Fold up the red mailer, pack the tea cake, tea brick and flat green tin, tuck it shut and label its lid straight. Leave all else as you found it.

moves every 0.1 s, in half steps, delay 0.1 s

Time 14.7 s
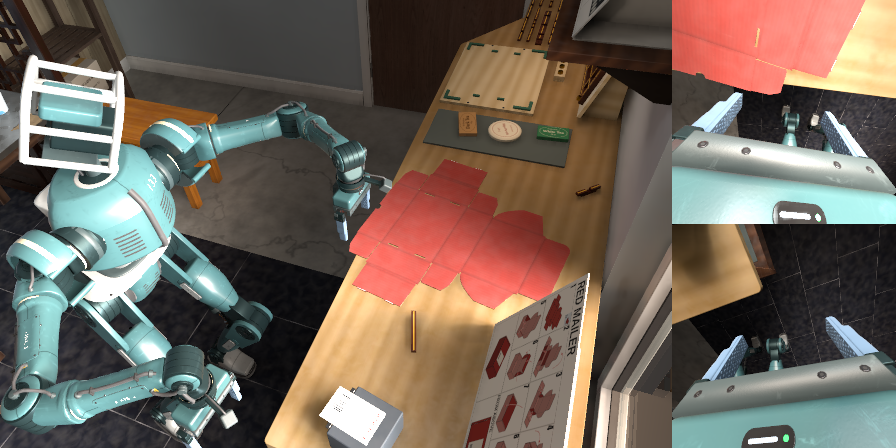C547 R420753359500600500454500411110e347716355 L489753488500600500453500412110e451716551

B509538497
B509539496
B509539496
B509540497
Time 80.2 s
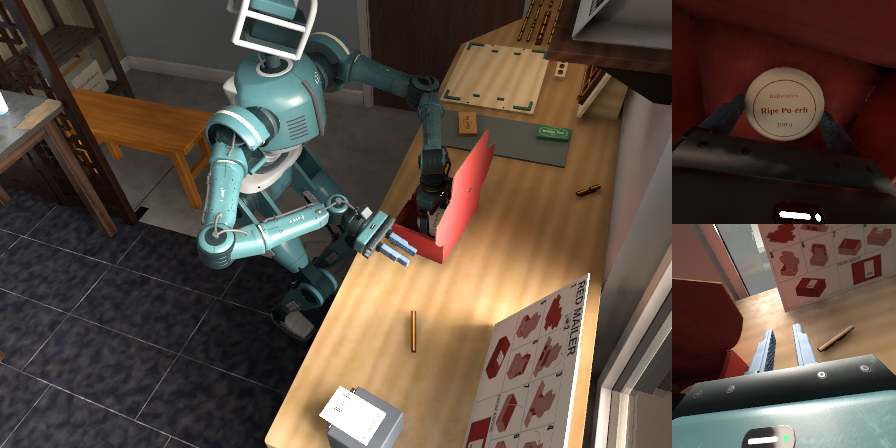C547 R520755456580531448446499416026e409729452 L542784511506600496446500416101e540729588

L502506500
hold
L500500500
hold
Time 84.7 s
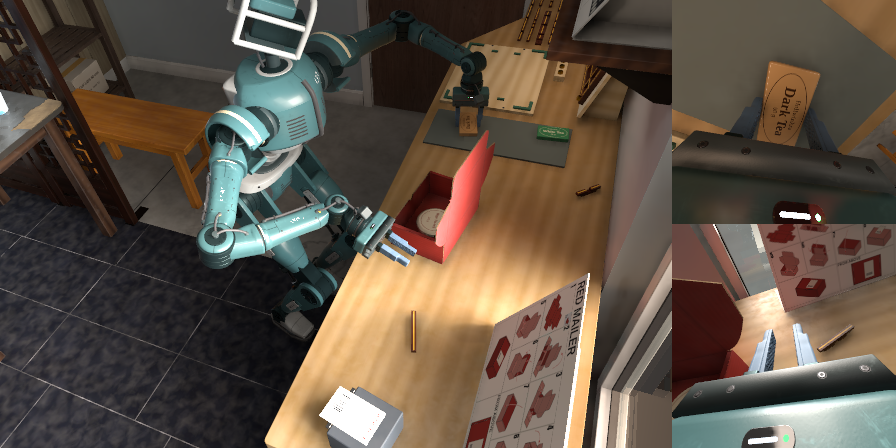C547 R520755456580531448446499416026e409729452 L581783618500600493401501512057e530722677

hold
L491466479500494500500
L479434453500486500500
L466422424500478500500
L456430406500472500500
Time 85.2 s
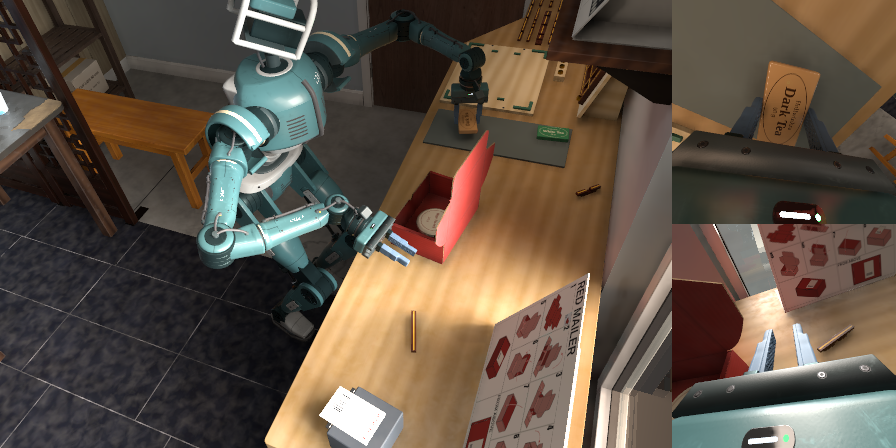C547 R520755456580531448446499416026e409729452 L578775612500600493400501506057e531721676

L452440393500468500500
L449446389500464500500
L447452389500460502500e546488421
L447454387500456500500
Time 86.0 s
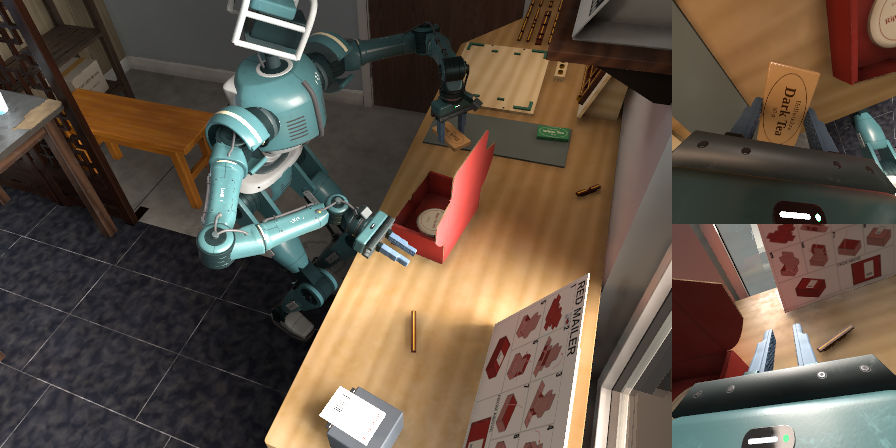C547 R520755456580531448446499416026e409729452 L558754565504600494414501449057e548718644

L461480378498464500500
L463482376498468500500e497480374
Re498498500 L463490374500472500500e483478375
L463502374500474500500
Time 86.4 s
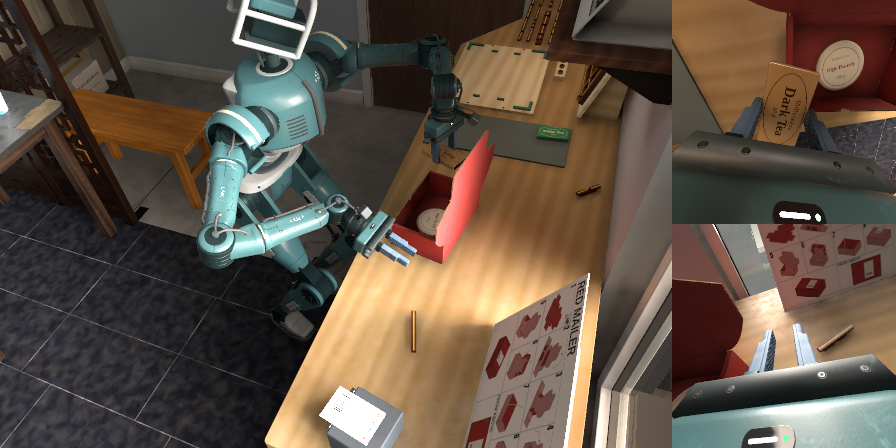C547 R520755456580531448445499416026e409729452 L550750539505600495430500429057e550714618

L467532384500476498500
L472558397498478498500
L480592425498484500500
L487610451498490500500
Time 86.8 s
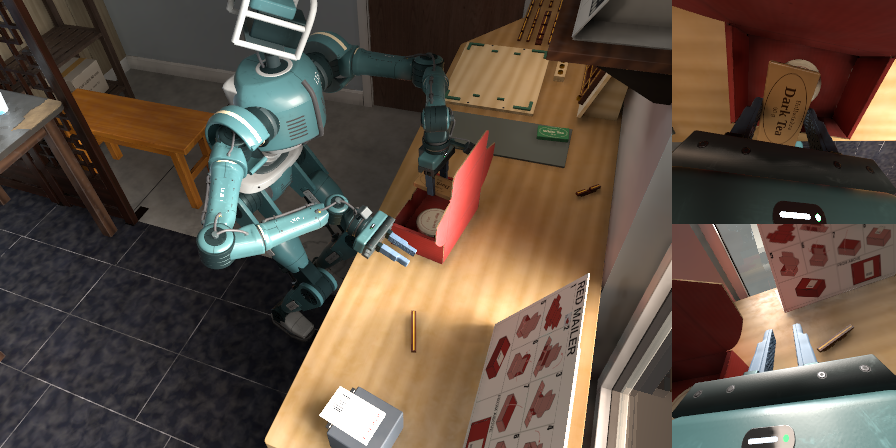C547 R520755456580531448446499416026e409729452 L543758516506600497443501418057e543715594

L495606476498494500500e489550485
L499588490e494540496
L502554498e498524502
L500530500
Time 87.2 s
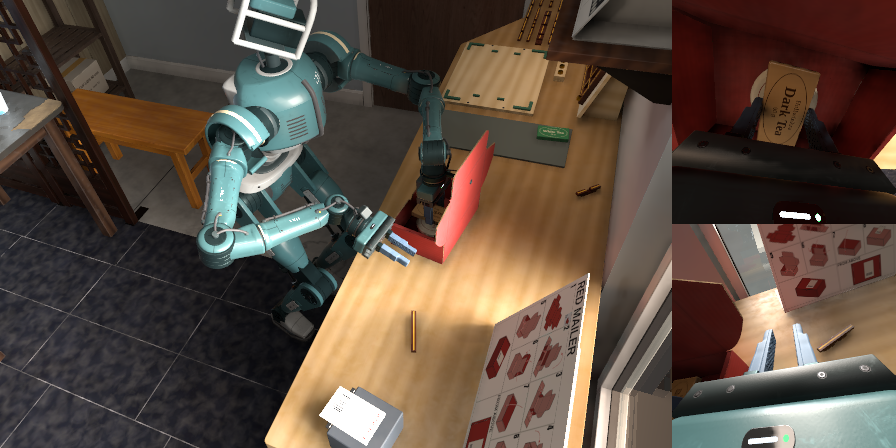C547 R520755456580531448446499416026e409729452 L542778511506600497446500416057e540724588

L500514502
L502508502500500500519
hold
hold
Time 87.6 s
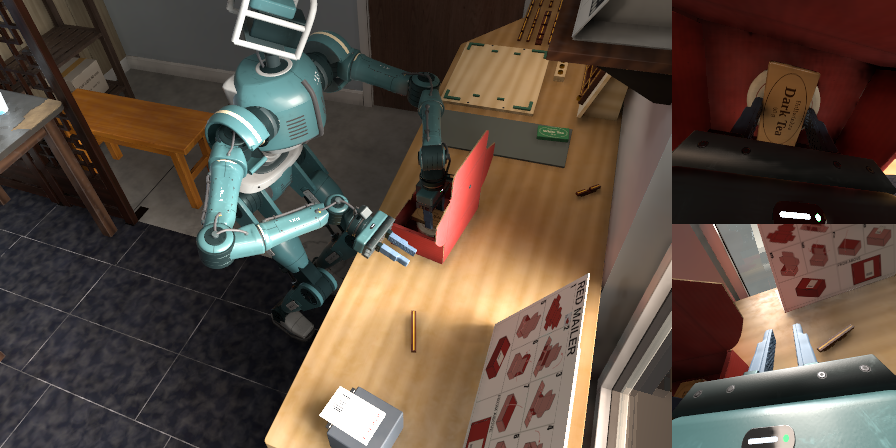C547 R520755456580531448446499416026e409729452 L542781511506600496446500416062e540726588

hold
hold
hold
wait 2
L502462506498500498508
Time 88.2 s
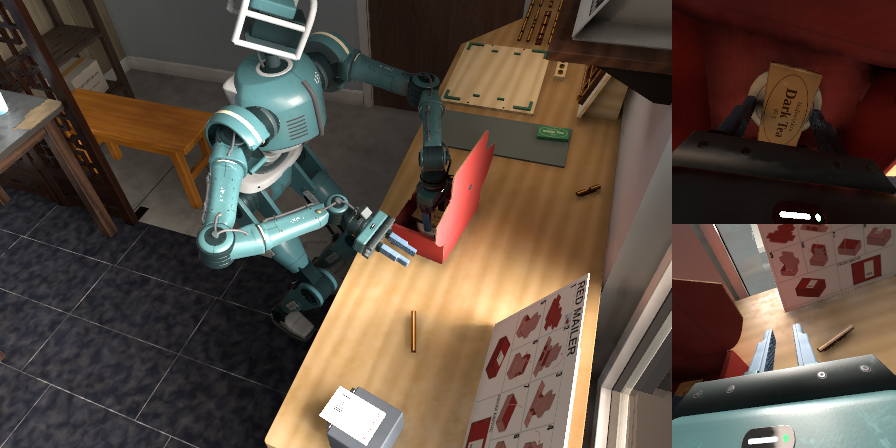C547 R520755456580531448446499416026e409729452 L542781511506600496446500416076e540727588

L509424516498498496500
L524404537493494490500
L538412560491492486500
L553426581491490482500e537462592
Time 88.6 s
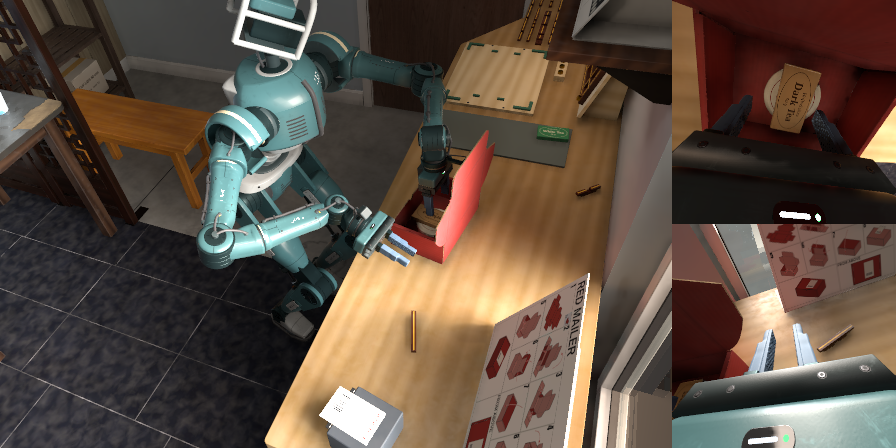C547 R520755456580531448446499416026e409729452 L545766517511599493448500415084e543721593

L563446590491488480500e532472602
L575470592491488480500e524486605
L583482591491490482500e516496605
L589494589493492484500e508500602
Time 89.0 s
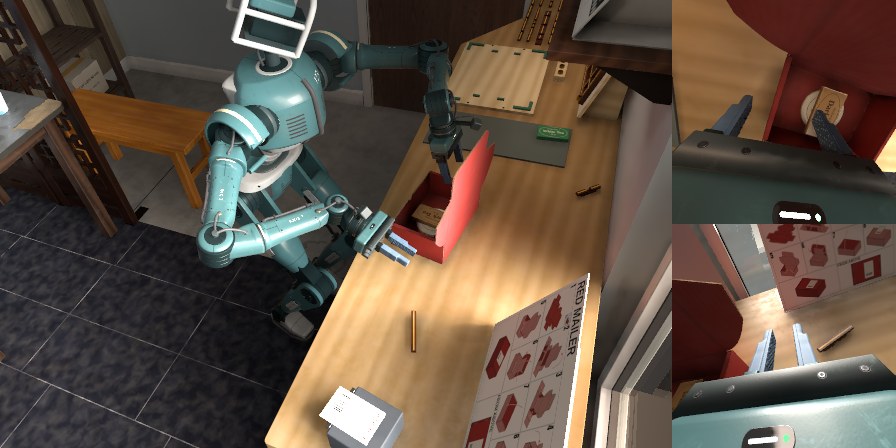C547 R520755456580531448446499416026e409728452 L559756535526596487455500411084e549715613

L591500585493492486500e501502592
L595506583493492486500e497508586
L597508581495492488500e493508579
L599512578495492488500e488508571
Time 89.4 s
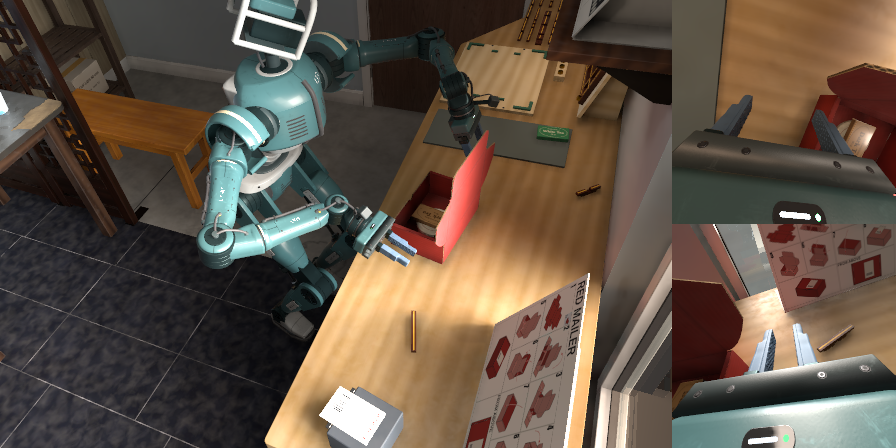C547 R520755456580531448446499416026e409729452 L578756553536592484460500408084e550716633

L598514574495494488500
L602516572495494488500
L600516570497494490500
L602516570497494490500
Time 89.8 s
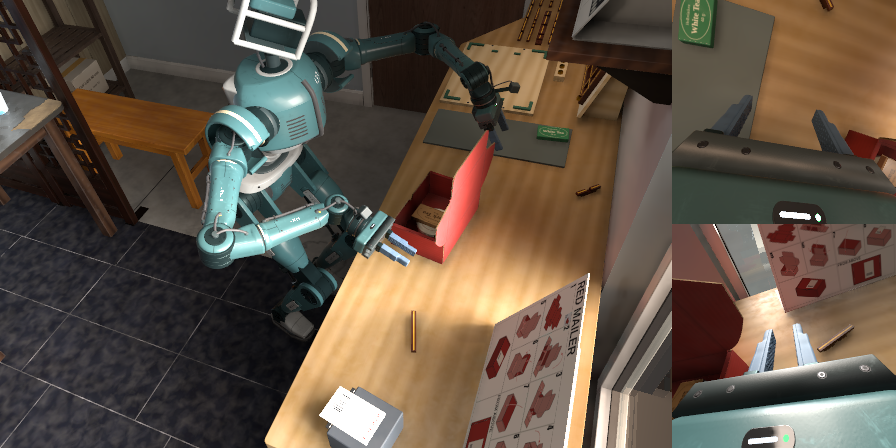C547 R520755456580531448446499416026e409729452 L599759569544588483464500407084e547718646

L602518568497496490500
L602518566495496490500e495506514
L602520566495494490500e500504502
L604520566497494490500e502510492
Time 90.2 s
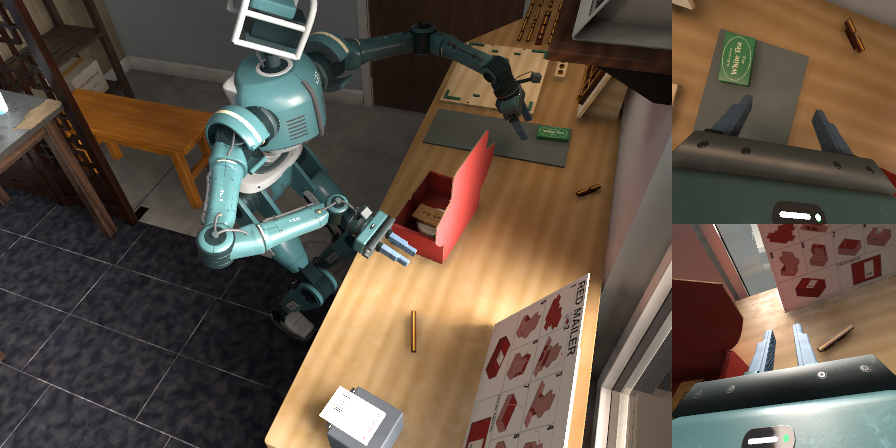C547 R520755456580531448446499416026e409729452 L620763583550585483467500405084e546720651

L602522564497496490500e503514484
L587522555497496490500e505510480
L569518544498496492500
L537510524
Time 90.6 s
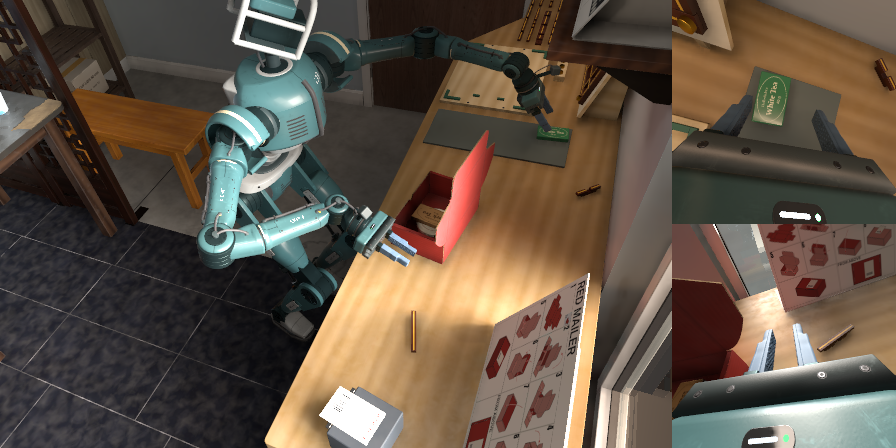C547 R520755456580531448446499416026e409729452 L640767597556581483471500404084e547722648

hold
L502500498
hold
hold
L508530496
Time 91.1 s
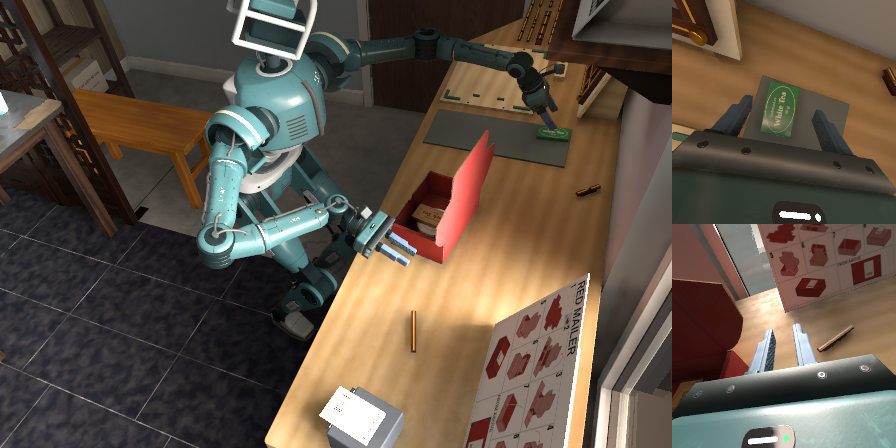C547 R520755456580531448446499416026e409729452 L643768599557581483471500404084e547723646

L514560495500502500500
L512570497
L506554500
L500530500
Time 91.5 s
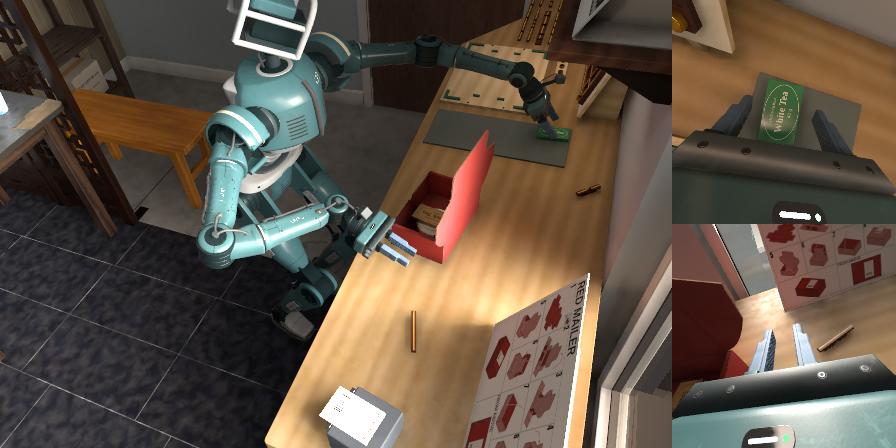C547 R520755456580531448446499416026e409729452 L645778598556581483470500404084e548727642

L500512500
hold
L500500500500500500460
L500500498500500500460
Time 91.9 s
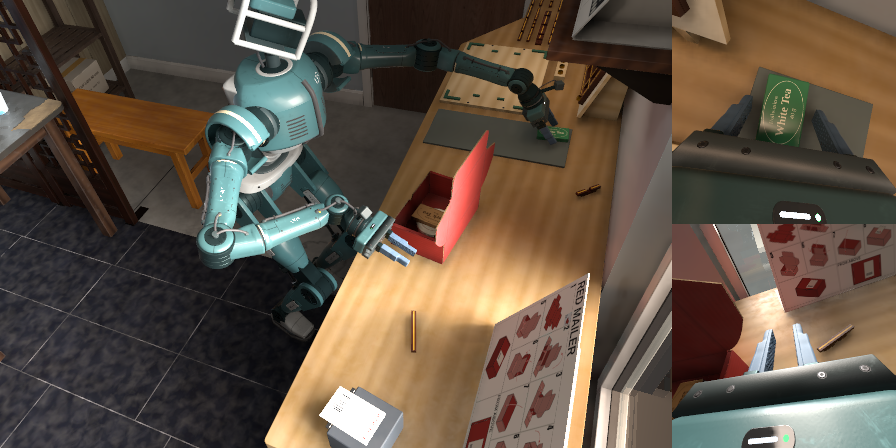C547 R520755456580531448446499416026e409729452 L645782598556581483470500404084e548729641

L500500500500500500461
L500500500
hold
hold
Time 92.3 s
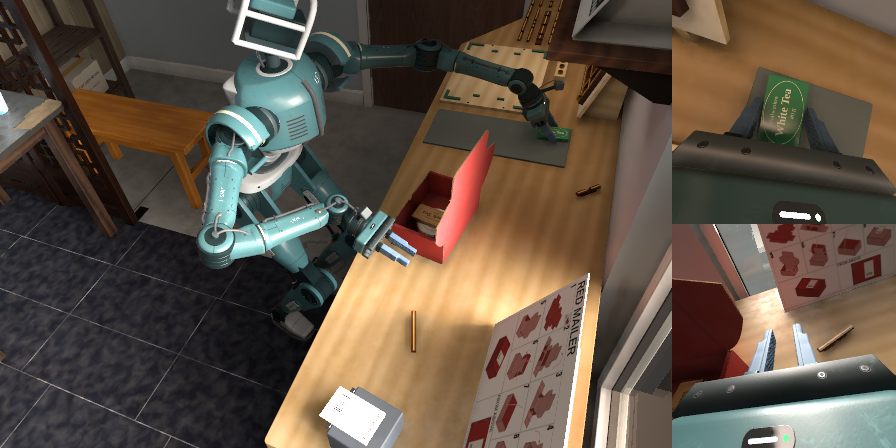C547 R520755456580531448446499416026e409729452 L645782598556581483470500404058e548729641

hold
hold
L475472487
L450444473500502500500
L422432460500504500500
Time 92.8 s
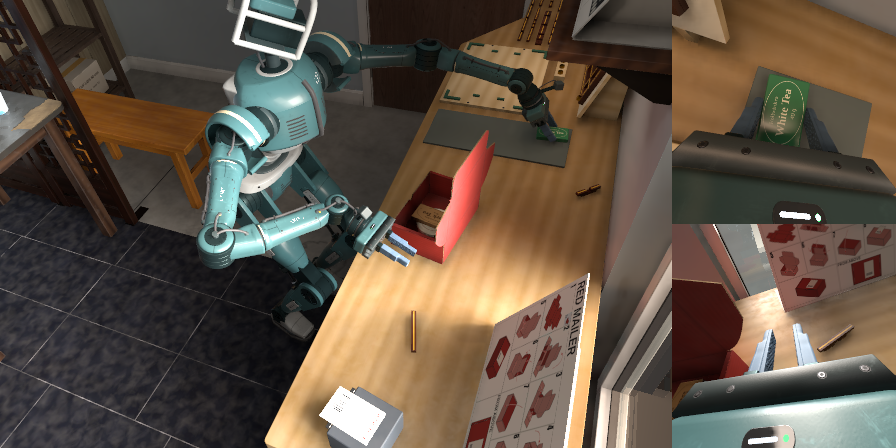C547 R520755456580531448446499416026e409729452 L644780597556581483470500404057e547729643

L403442452500506500500e485468557
L393454446
L391460444500504502500
L388464440500506502500
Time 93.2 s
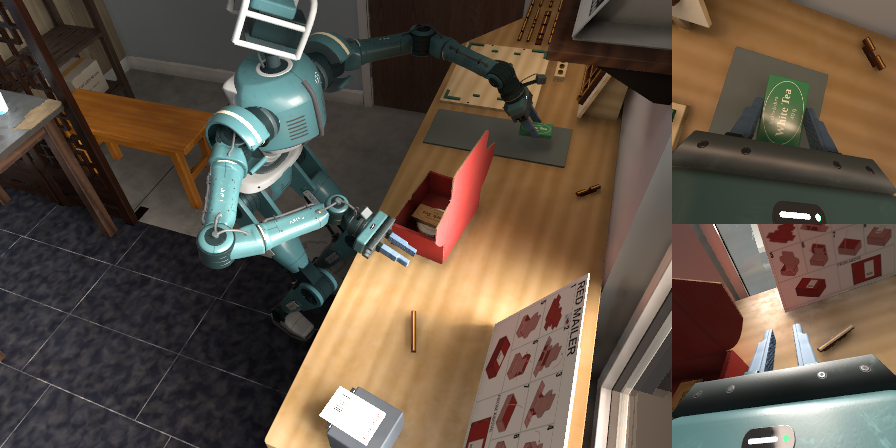C547 R520755456580531448446499416026e409729452 L625768587556580481468501405057e544723654

L386466440500506500500
L388468440500506500500
L390470438500506502500
L388472432500508502500e512490469
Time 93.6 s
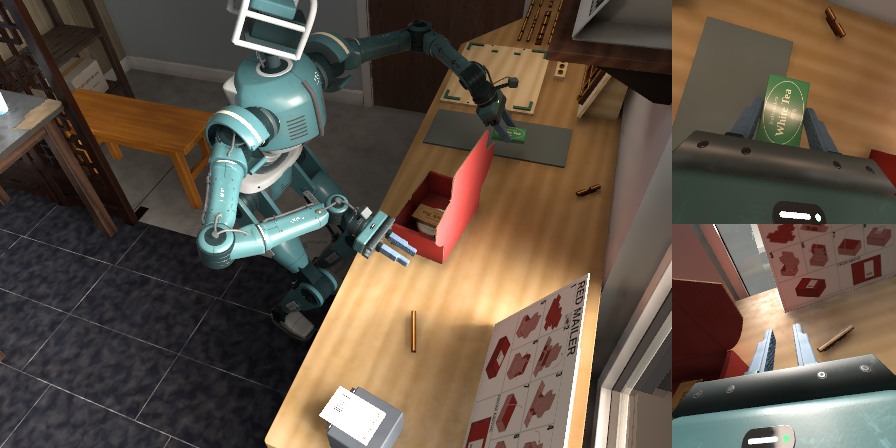C547 R520755456580531448446499416026e409729452 L602761575556580479464501407057e544721656

L390476432500508500500e516486459
L392480428500508500500
L393486424500508500500
L401490416500508500500
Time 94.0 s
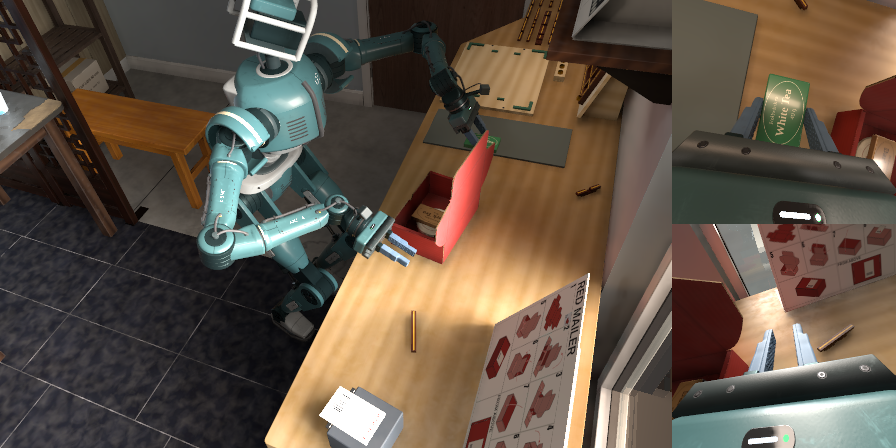C547 R520755456580531448446499416026e409730452 L579756561554581476459501409057e547719649

L407498409500510500500
L414504403500510500500e510500393
L420510396500510500500e503498388
L430516392498510500500e493504384
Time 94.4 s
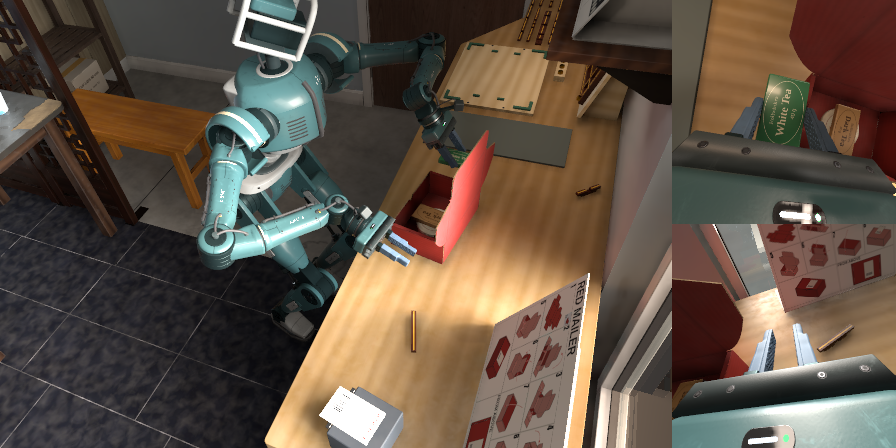C547 R520755456580531448446499416026e409729452 L559756542553581473453501412057e550720629

L438528391498508502500e486514389
L446540399498508500500e478522399
L453560413500508500500e475530415
L469566442e479534445
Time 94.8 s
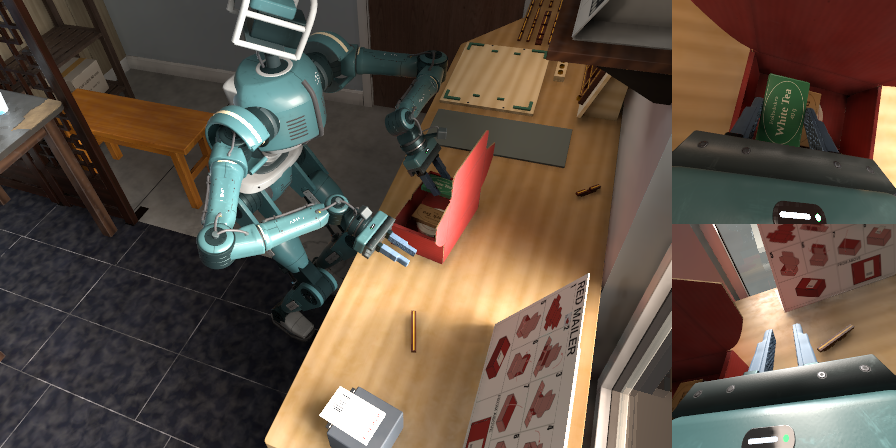C547 R520755456580531448446499416026e409729452 L546761520551581470448500415057e547722605

L484566469e486532473
L495544490
L500524498
L500512500
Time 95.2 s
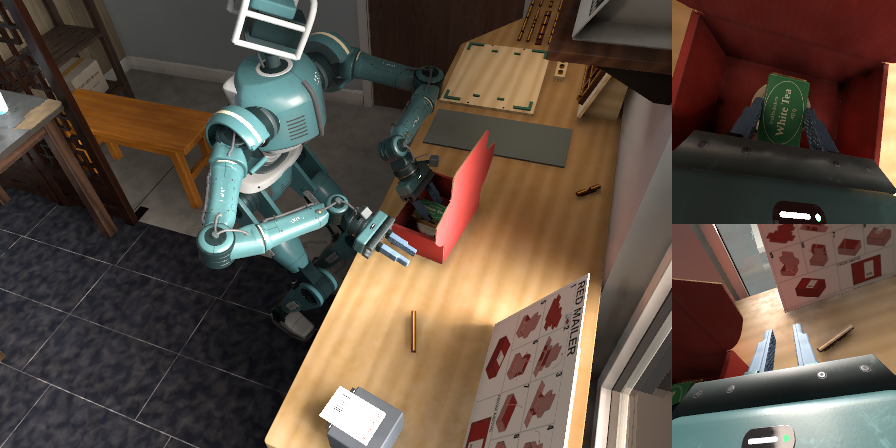C547 R520755456580531448446499416026e409729452 L542774511550581469446500416057e544728597

L500510502500502500519
hold
L500502500500500500500
hold
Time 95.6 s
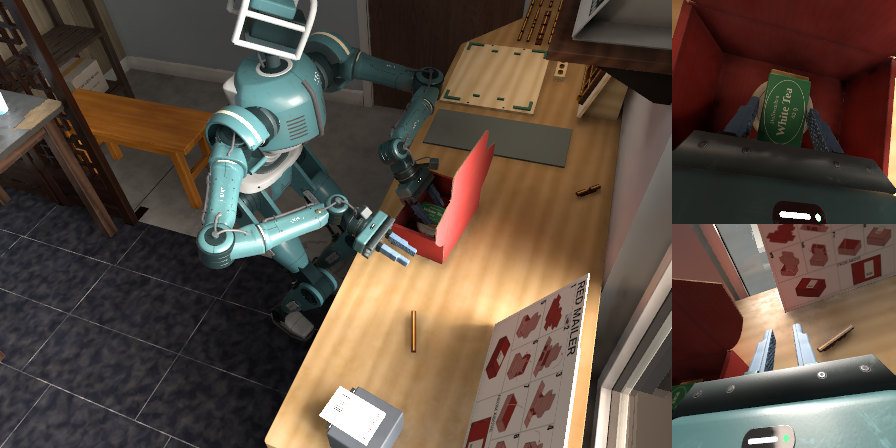C547 R520755456580531448446499416026e409729452 L542776511550581468446500416071e544729598

L500500500
hold
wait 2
R507466514 L500458504500504500500
R514428527500500498474 L500416508500512500500
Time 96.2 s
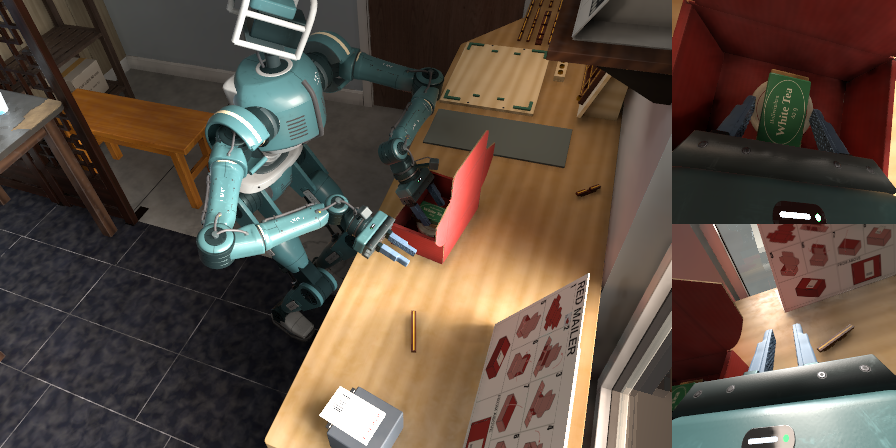C547 R520755456580531448446499416026e409729452 L542776511550581468446500416076e544729598

R518398537 L503384516500524502500e518440535
R518394539 L503380524502536502460e521434551
R524386541498500498500 L508372534502548502500
R529390542e560454503 L512378541502556502500
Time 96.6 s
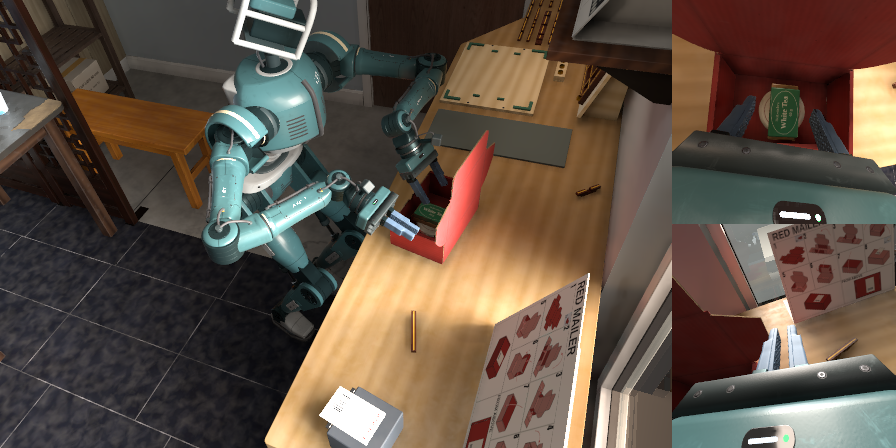C547 R523737462580530448446500416007e415723452 L542755514544581461433500426072e547718605

R538390540 L527384549502562502500
R550396539 L543392556502566502500
R568412538502500502500 L564408560502566502500
R586428535e594452535 L578426564500568500500
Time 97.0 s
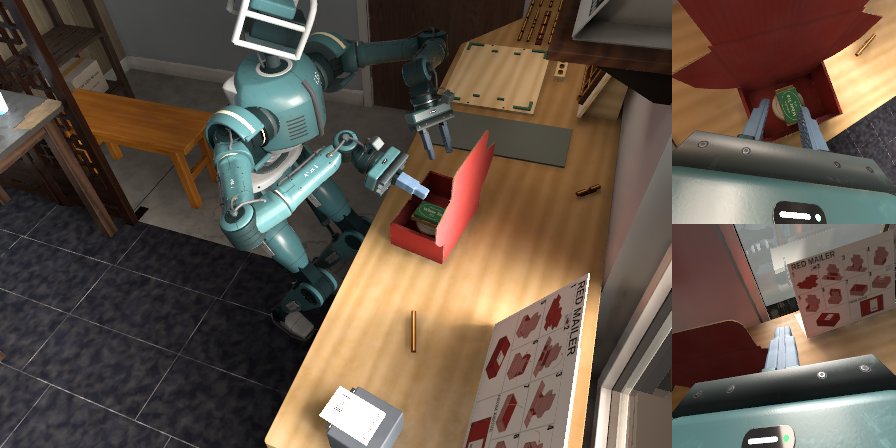C547 R531714471580529448446499416000e430714453 L547730525523582448408500461036e550710622

R598462536502498502500 L585458557500570500500
R602496536 L593488549502572500500
R586528531 L592528533502570500500
R565538522 L591554521502568498500
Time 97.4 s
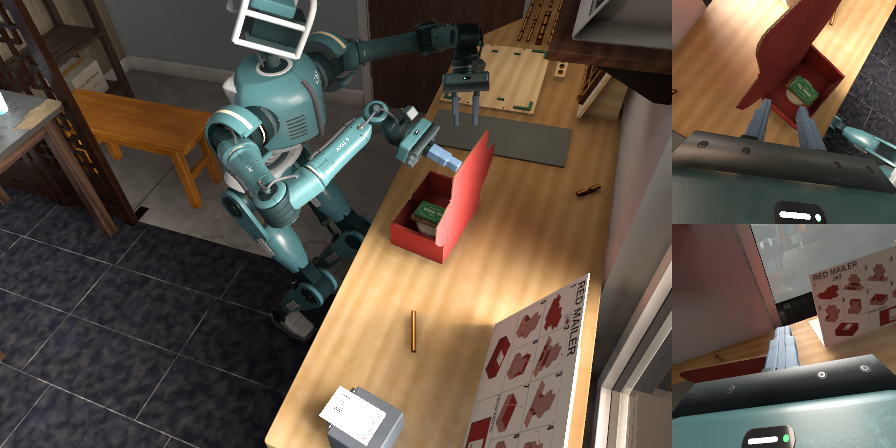C547 R551705479580531449446500416000e449707462 L564720537495583444400500509036e550711631

R535528512 L579566511502558498500
L564562504502548498500
R500502500 L536542502502530498500
hold
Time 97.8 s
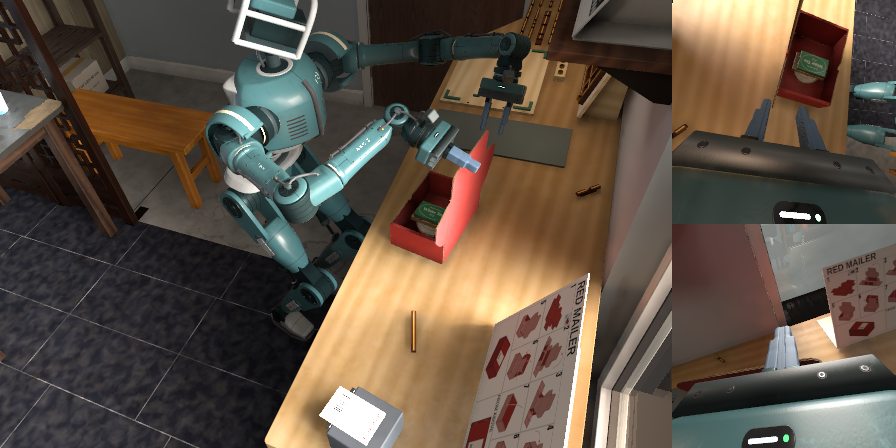C547 R559710482580531449446500416000e456710466 L581731540472583452413499550036e550713619

L502504500
R500500500
hold
R492508504
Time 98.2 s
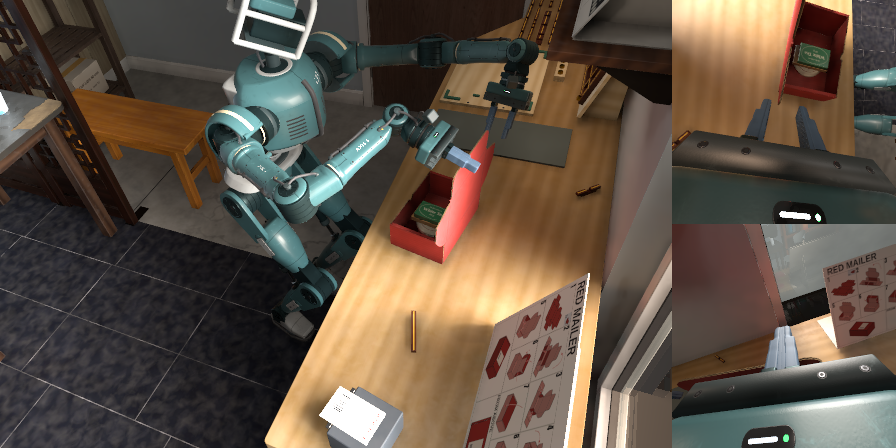C547 R559710482580531449446500416000e456710466 L583734540470584454416500554036e549713616

R483514511
R473518518498500498500e490504493
R469518518498500496500e485502491
R467526520496500494500
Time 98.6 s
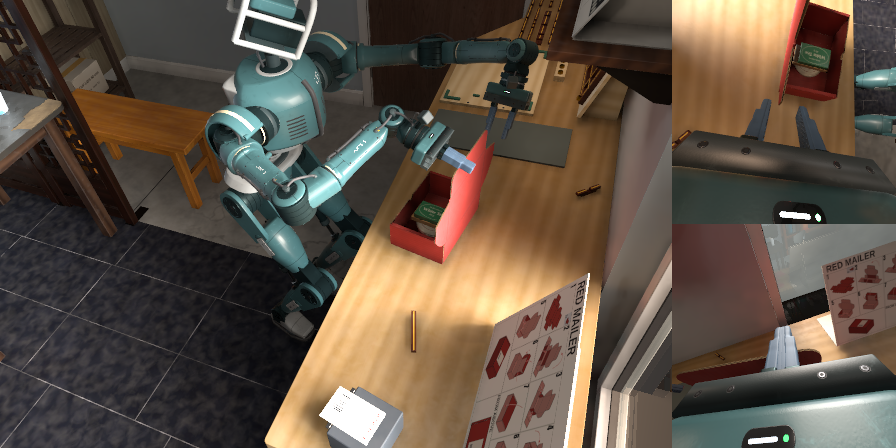C547 R556712484581529449446500416000e455711465 L583734540470584454416500554036e550713616

R467534522496500492500
R467544520491500490500
R469554520489500489500
R475562515489500485500
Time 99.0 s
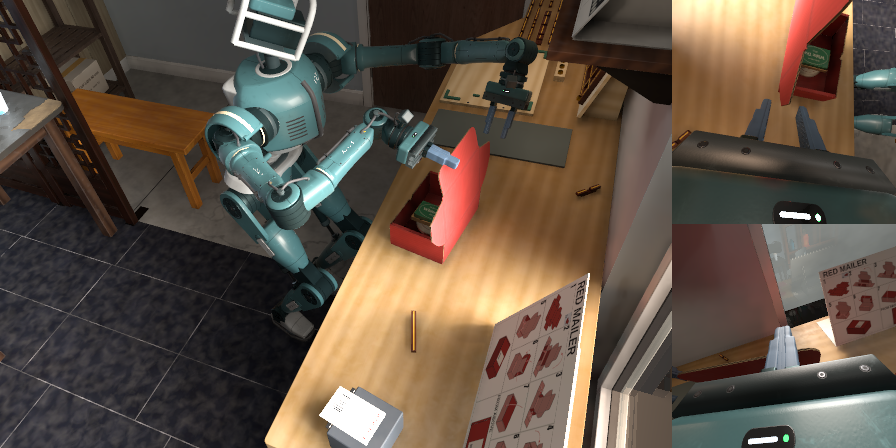C547 R548712489583519447446500416000e452713463 L582733541471584454416500554036e549714616

R479548513487500479500
R481542511483500475500
R484542509482500473500e494536498
R490542505482500473500
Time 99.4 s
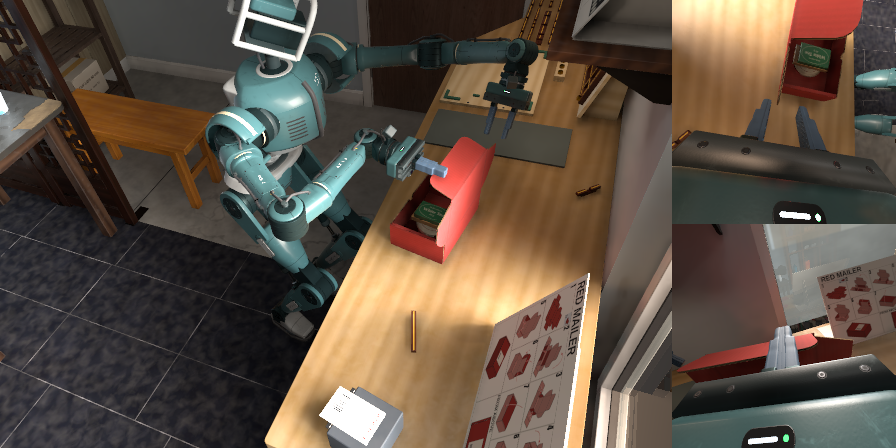C547 R543722492584502446446500416000e451721462 L583734540470584454416500554036e549714616

R494534502483500475500
R504504498498500498500
R511468489517502525500
R517440479529502544500e500430492
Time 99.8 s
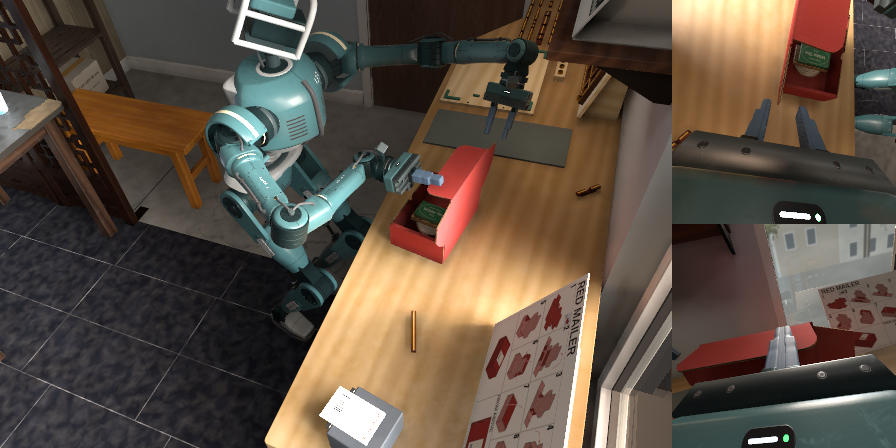C547 R542728493584487447446499416000e451727463 L583734540470584454416500554036e549713616

R518436471533498554536e494420492 Le500498500
R506450464527482545500e459442478
R488468461518464531500e420470463
R475486453511452525500e391484456
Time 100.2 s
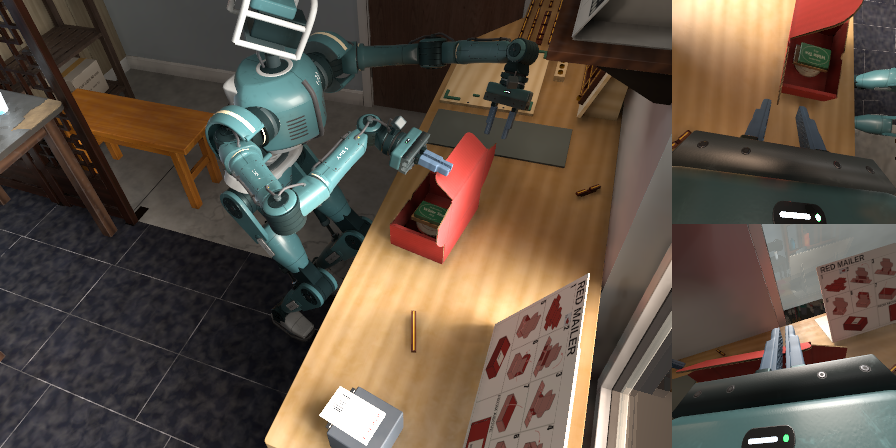C547 R545715488584525451449499414011e448713460 L583734540470584454416500554036e549713616

R475484449509444525500
R475484449508442528500
R475488453506444526500
R477498457502444526500
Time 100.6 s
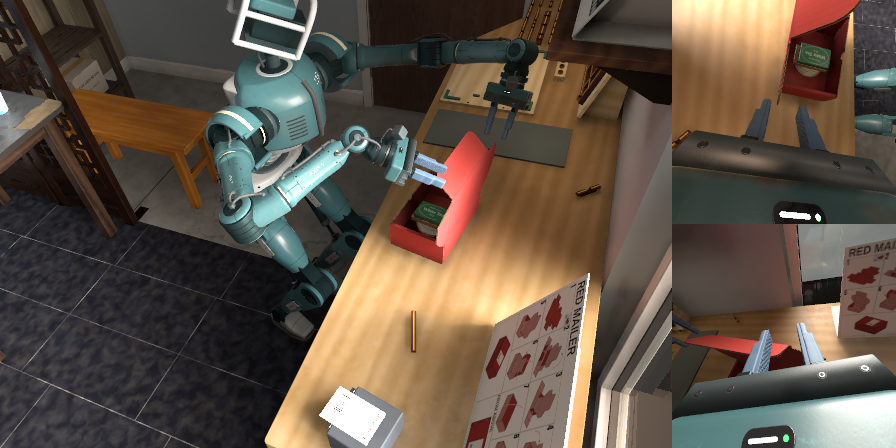C547 R540712477589544486485499401036e426710453 L583734540470584454416500554036e549713616

R478506461498442528500
R480518467496438528500
R482526473494438526500
R485540477490438527500
